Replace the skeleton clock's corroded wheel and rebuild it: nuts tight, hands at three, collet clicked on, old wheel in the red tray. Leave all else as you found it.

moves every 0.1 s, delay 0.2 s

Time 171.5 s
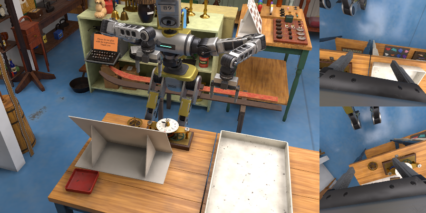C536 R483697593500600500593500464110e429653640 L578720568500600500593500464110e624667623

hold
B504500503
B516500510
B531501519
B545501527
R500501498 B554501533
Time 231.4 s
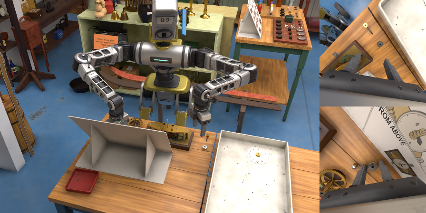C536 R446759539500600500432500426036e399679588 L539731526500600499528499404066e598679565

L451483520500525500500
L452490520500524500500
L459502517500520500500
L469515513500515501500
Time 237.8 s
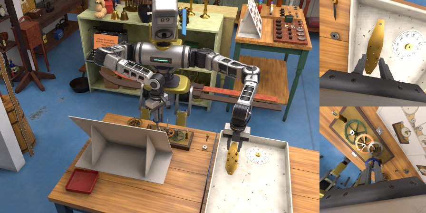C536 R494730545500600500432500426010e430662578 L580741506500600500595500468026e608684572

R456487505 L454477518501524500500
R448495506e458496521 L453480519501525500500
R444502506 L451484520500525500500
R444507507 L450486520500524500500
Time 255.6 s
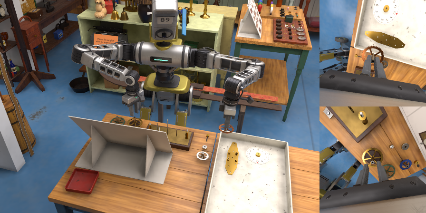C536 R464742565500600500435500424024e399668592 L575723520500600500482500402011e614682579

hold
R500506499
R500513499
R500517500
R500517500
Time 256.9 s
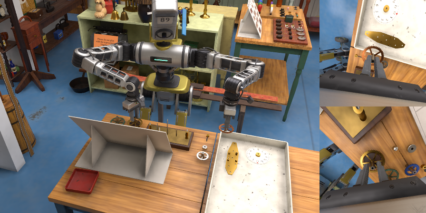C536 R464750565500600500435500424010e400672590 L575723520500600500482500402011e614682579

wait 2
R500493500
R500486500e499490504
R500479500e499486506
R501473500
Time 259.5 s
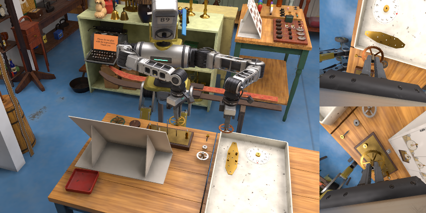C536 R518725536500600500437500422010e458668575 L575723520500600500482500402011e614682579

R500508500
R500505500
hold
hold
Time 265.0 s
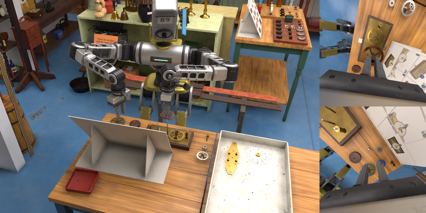C536 R444732549500600500435500424024e392668599 L507719539500600500482500402011e577673556

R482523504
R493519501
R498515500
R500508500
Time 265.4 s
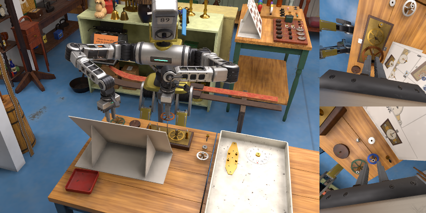C536 R435741551500600500435500424024e387672603 L507720539500600500482500402011e577673556

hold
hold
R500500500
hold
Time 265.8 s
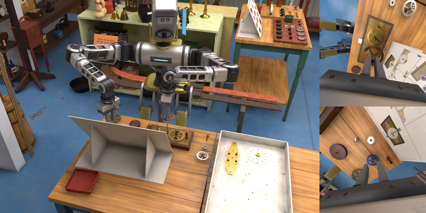C536 R435743551500600500435500424024e387673603 L507720539500600500482500402011e577673556

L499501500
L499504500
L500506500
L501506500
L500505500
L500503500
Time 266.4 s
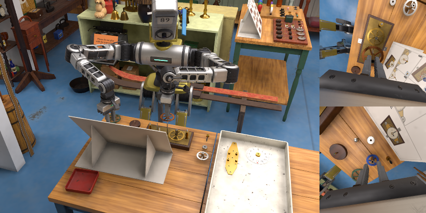C536 R435743551500600500435500424024e387673603 L507722539500600500482500402011e577674556

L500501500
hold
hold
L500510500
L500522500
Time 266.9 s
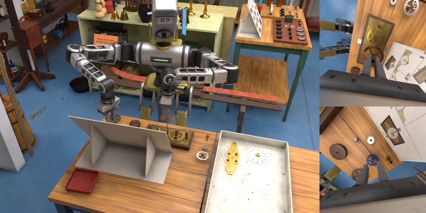C536 R435743551500600500435500424024e387673603 L507723539500600500482500402011e577675556

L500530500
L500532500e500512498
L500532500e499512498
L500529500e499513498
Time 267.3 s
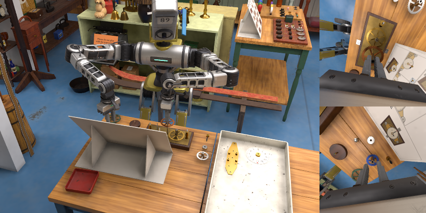C536 R435743551500600500435500424024e387673603 L507733539500600500482500402011e577680555

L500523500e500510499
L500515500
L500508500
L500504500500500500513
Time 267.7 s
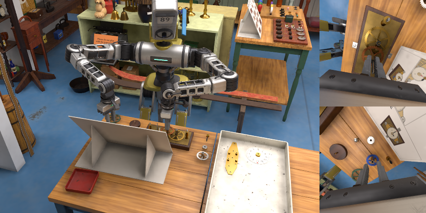C536 R435744551500600500435500424024e387673603 L507744539500600500482500402011e577684554

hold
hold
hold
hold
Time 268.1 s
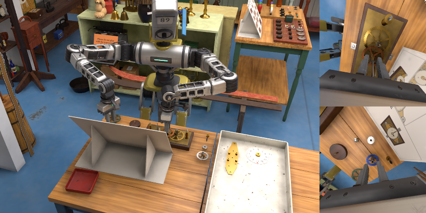C536 R435743551500600500435500424024e387673603 L507746539500600500482500402024e577685554

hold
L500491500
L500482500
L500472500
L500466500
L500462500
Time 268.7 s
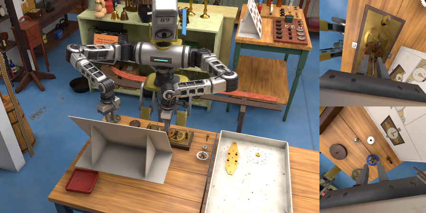C536 R435743551500600500435500424024e387673603 L507741539500600500482500402024e578682555

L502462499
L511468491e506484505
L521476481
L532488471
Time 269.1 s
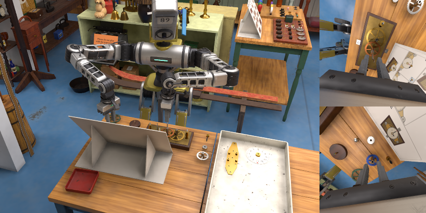C536 R435743551500600500435500424024e387673603 L508724538500600500481500402024e578675556

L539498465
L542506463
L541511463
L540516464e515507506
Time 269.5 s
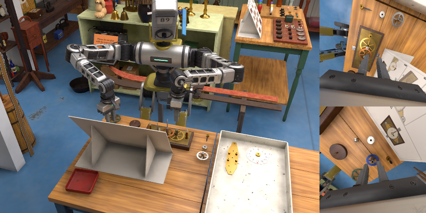C536 R435743551500600500435500424024e387673603 L522720526500600500482500402024e587676559

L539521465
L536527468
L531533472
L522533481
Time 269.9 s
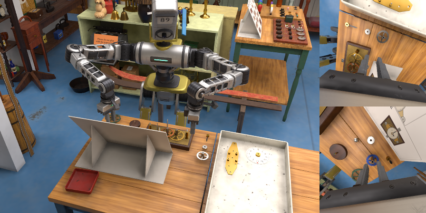C536 R435743551500600500435500424024e387673603 L540728511500600500482500402024e592681561

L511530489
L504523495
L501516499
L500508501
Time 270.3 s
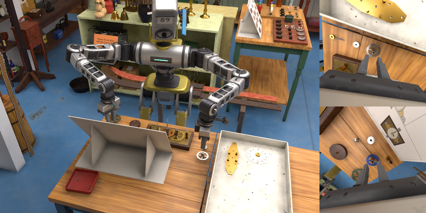C536 R435743551500600500435500424024e387673603 L548741504500600500482500402024e592687560

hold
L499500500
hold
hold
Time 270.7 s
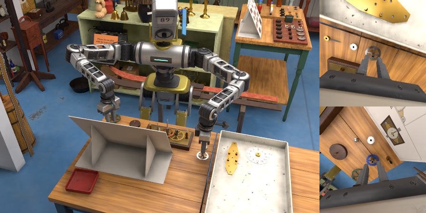C536 R435743551500600500435500424024e387673603 L548745504500600500482500402024e593688561

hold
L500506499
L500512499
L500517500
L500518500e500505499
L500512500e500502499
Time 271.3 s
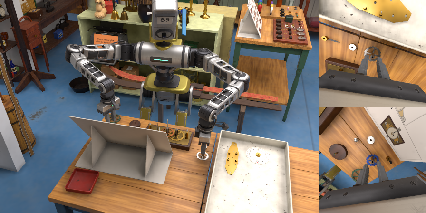C536 R435743551500600500435500424024e387673603 L548748503500600500482500402024e592690560

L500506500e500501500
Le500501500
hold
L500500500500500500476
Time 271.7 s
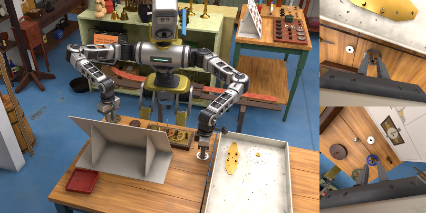C536 R435743551500600500435500424024e387673603 L548752503500600500482500402024e592690560

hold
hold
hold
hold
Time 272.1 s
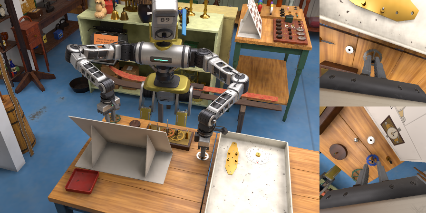C536 R435743551500600500435500424024e387673603 L548753503500600500482500402011e592691560

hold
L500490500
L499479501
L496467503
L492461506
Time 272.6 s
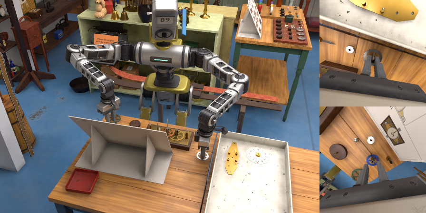C536 R435743551500600500435500424024e387673603 L548750503500600500482500402011e593689560

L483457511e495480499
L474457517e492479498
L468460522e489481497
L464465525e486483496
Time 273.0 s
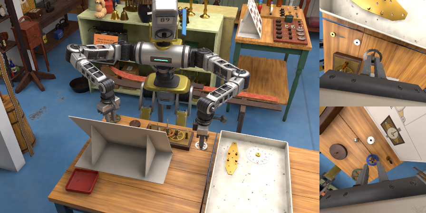C536 R435743551500600500435500424024e387673603 L543733507500600499482499402011e591681560

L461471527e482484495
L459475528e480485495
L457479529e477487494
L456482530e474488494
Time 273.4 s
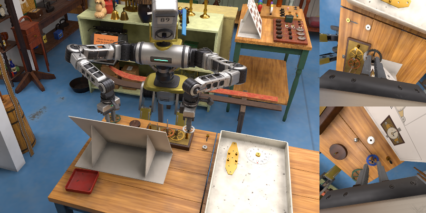C536 R435744551500600500435500424024e387673603 L527719518500600499482499402011e584674558

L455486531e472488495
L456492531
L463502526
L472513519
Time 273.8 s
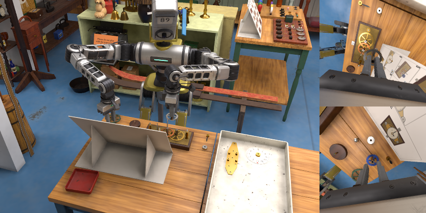C536 R435743551500600500435500424024e387673603 L507712530500600500482500402011e572669556

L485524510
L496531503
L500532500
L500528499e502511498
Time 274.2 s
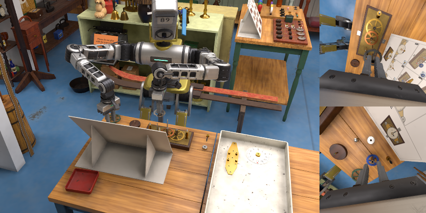C536 R435743551500600500435500424024e387673603 L497719537500600500482500402011e567673554

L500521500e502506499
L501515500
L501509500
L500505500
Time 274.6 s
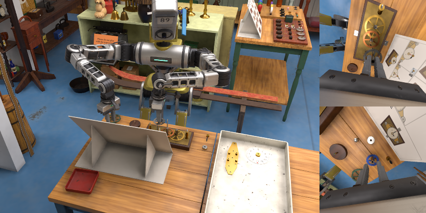C536 R435743551500600500435500424024e387673603 L497729537500600500482500402011e568677553

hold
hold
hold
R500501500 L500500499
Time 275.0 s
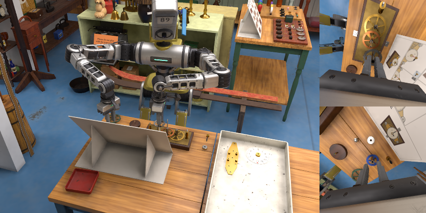C536 R435743551500600500435500424024e387673603 L497732537500600500482500402011e568678553

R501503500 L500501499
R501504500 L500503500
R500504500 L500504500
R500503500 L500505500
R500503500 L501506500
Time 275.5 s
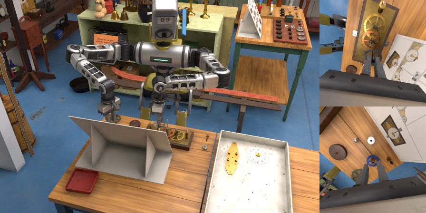C536 R435745551500600500435500424024e387674603 L497733537500600500482500402011e568678553

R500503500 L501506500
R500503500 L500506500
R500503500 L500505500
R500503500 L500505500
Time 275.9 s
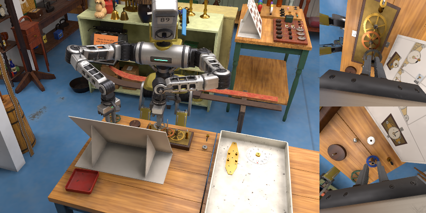C536 R435746551500600500435500424024e387674602 L497735537500600500482500402011e568680552

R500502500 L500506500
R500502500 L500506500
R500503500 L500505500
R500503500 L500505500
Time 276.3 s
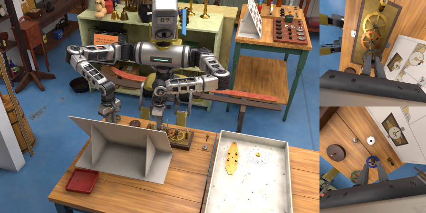C536 R435747551500600500435500424024e387675602 L497738537500600500482500402011e568681552

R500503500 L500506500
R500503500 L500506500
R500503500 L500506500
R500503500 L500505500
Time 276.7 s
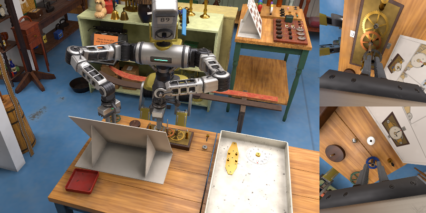C536 R435748551500600500435500424024e387675602 L497740537500600500482500402011e568682552

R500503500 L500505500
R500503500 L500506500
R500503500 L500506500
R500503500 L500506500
